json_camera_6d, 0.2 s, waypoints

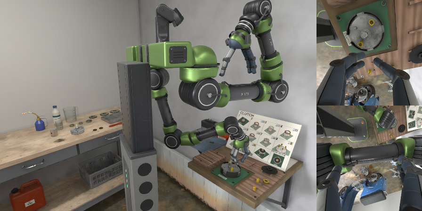R 315 -136 775, 4 96 27, 93 -13 34, 126, tips 0 -75 146, 12 74 147, -12 74 147. L 464 314 1114, 3 96 27, 96 -10 25, 18, tips 0 18 145, 12 -17 147, -12 -17 147. Base. Camera 1576, -4 -96 -27
{"right": {"position": [0.315, -0.136, 0.775], "rotation": [-0.359, -0.238, 0.903, 0.933, -0.128, 0.337], "gripper": 0.126, "thumb": [0.000, -0.075, 0.146], "index": [0.012, 0.074, 0.147], "middle": [-0.012, 0.074, 0.147]}, "left": {"position": [0.464, 0.314, 1.114], "rotation": [-0.265, -0.248, 0.932, 0.964, -0.099, 0.248], "gripper": 0.018, "thumb": [0.000, 0.018, 0.145], "index": [0.012, -0.017, 0.147], "middle": [-0.012, -0.017, 0.147]}, "base": [0.000, 0.000, 0.000]}

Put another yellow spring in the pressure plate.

{"right": {"position": [0.315, -0.136, 0.775], "rotation": [-0.359, -0.237, 0.903, 0.933, -0.127, 0.337], "gripper": 0.126, "thumb": [0.000, -0.075, 0.146], "index": [0.012, 0.074, 0.147], "middle": [-0.012, 0.074, 0.147]}, "left": {"position": [0.497, 0.317, 1.099], "rotation": [-0.460, -0.222, 0.860, 0.887, -0.147, 0.437], "gripper": 0.016, "thumb": [0.000, 0.017, 0.145], "index": [0.012, -0.016, 0.146], "middle": [-0.012, -0.016, 0.146]}, "base": [0.000, 0.000, 0.000]}
